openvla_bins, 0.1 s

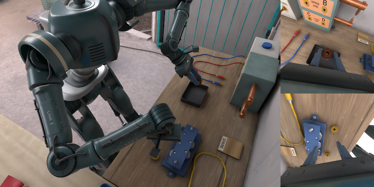R 90 176 761, 14 53 84, -98 -3 18, 60. L 267 -65 973, 68 65 33, -35 69 -64, 35. Base. Camera 768, -2 -70 -72

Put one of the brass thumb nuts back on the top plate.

124 132 130 118 102 97 139 128 128 128 128 128 128 0 128 128 128
